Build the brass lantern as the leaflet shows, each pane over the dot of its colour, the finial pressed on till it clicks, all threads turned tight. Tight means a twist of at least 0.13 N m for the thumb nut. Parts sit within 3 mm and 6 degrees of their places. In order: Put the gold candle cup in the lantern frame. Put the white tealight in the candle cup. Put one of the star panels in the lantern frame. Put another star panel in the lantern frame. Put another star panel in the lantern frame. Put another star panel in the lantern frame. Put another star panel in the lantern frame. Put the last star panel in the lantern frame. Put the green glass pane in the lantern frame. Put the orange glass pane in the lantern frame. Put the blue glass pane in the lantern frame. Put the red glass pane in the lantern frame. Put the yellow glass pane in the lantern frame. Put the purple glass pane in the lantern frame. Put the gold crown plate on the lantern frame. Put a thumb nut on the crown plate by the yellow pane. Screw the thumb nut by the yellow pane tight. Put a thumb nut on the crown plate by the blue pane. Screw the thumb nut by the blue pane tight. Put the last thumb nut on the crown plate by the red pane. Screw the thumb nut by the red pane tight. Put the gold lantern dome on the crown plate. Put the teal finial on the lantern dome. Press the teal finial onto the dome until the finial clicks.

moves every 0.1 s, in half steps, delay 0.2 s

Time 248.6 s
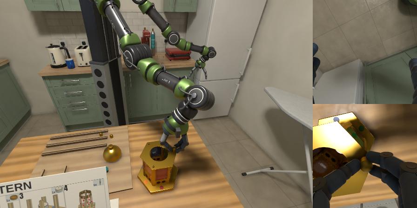C533 R519615349501600500600499501008t500486644i512510645m488512646e480543414 L599632575500600500405500531126t500575645i512426647m488426647e533548571

R496498500500372498500
R496496500500352500500i500502500
R498496500498346500500t500501500
R498496500498344502500t500500501i500503500m500502500
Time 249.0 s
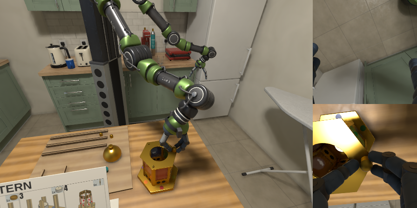C533 R519615348501600501596499526015t500483644i512514646m488515646e478547417 L599632575500600500405500531126t500575645i512426647m488426647e533549571

R498498500498344500500t500499501i500504501
R498498500498344500500t500502501i500498501m500497501
R498498500498344500500t500504501i500497501
R500496500496354498500t500505500i500496500m500496500
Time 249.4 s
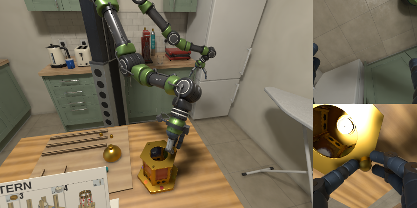C533 R519615348500600502544498590018t500482645i512516646m488517646e469558428 L599632576500600500405500531126t500575645i512426647m488426647e534548571

R498496498496394498500t500502499i500500499m500499499
R500498498496450498500t500505498i500498499m500497499
R498498500498524498500t500509496i500495498m500494498
R498498502500586500500t500513494i500492497m500491496
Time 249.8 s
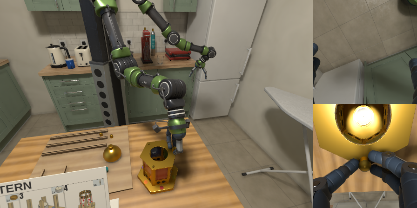C533 R519615348499600501463499593013t500484646i512514646m488514646e460564433 L599632575500600500405500531126t500575645i512426647m488426647e534548571

R496496504500628500500t500509496i500494498m500492497
R496496504498646500500t500510496m500492497
R496496504498654502500t500511495
R494496502498656502500
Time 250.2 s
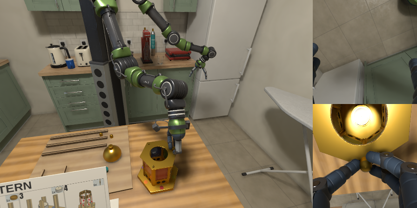C533 R519615348500600502503498600008t500486645i512510645m488512645e465561431 L599632575500600500405500531126t500575645i512426647m488426647e534548571

R494494504498656502500
R496494504498656504500
R496494504498654504500
R496494504500646504500t500507498m500494498
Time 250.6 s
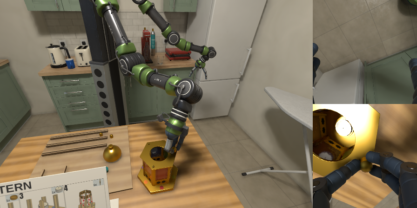C533 R519615348502600501577498564008t500486644i512510645m488512646e474553422 L599632575500600500405500531126t500575645i512426647m488426647e533548571

R494494504500608504500t500502499i500499499m500498499
R494494502502566502500t500499500i500501500m500501500
Rt500498500i500502500m500502500
Rt500497500i500503500m500503500
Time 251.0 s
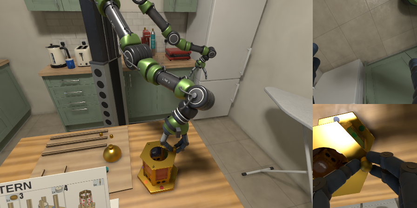C533 R519615349500600500600500497009t500486645i512511645m488513646e481541413 L599632576500600500405500531126t500575645i512426647m488426647e533548571

hold
R496496502500500500500i500502500
hold
hold
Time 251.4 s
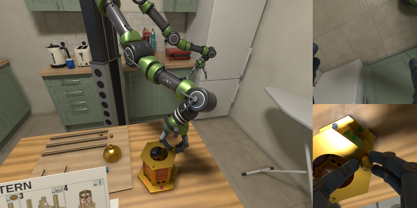C533 R518615349500600500599500489016t500483645i512514645m488516646e481540411 L599632576500600500405500531126t500575645i512426647m488426647e533549571

hold
R500498502500452500500
R500498502500406500500
R498500502498366500500
R498498502498350500500t500499500i500502500m500501500
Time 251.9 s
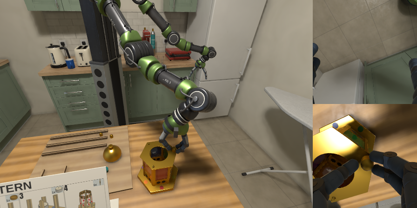C533 R519615348501600500600499499016t500482645i512515645m488517646e480543414 L599632575500600500405500531126t500575645i512426647m488426647e533548571

R496496502498346500500i500503500m500502500
R496496500498344502500t500498500i500503501
R496498500498344502500
R498498500498344500500t500503501i500498501m500497501
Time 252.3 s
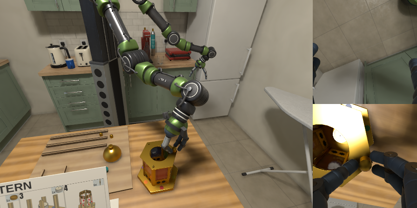C533 R519615348501600501570498571019t500482645i512517645m488518646e471556426 L599632576500600500405500531126t500575645i512426647m488426647e533548571

R500498500498344498500t500503501i500496501
R500496498496354498500t500504500m500496500
R498496498496394498500t500499500i500495500m500494500
R498496498496450498500t500503499i500499499m500498499
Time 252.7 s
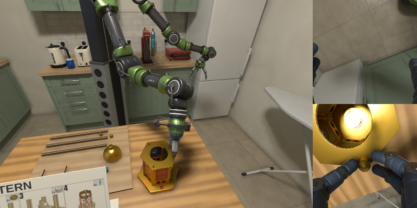C533 R519615349500600502503498600017t500482646i512516647m488517647e464562432 L599632576500600500405500531126t500575645i512426647m488426647e534548571

R498498500498524500500t500507497i500497498m500496498
R498498502500586500500t500512496i500493497m500493497
R496498502500628500500t500508498i500496499m500495499
R496498502498646500500m500495499
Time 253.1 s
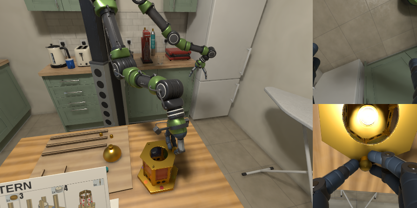C533 R519615348500600500464500593012t500484645i512513646m488513646e460564433 L599632575500600500405500531126t500575645i512426647m488426647e534548571

R494496502498654500500t500509497i500497499m500495498
R494498504498656502500t500510496i500495498m500494497
R494498504498656502500t500511496i500494498m500493497
R496498504500656504500t500512495m500492497
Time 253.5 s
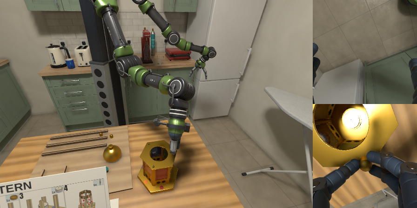C533 R519615348501600501543498590009t500485645i512511646m488512646e469558427 L599632575500600500405500531126t500575645i512426647m488426647e534548571

R496496504500654504500i500494498
R496496504500648504500t500509497i500496499m500494498
R496496504500610504500t500503499i500498499m500498499
R496496504500558504500t500499500i500501500m500501500
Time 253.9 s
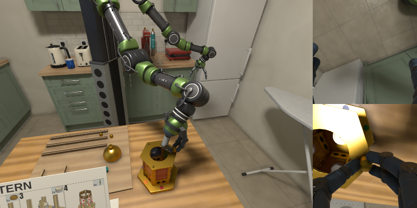C533 R519615348502600500596499528008t500486645i512510645m488512646e479546416 L599632575500600500405500531126t500575645i512426647m488426647e534548571

R496496502502482502500t500498500i500502500m500502500
R496496502502418500500t500497500i500504500m500503500
R496498502502372500500t500497500i500504500m500504500
R496496502500352500500m500503500
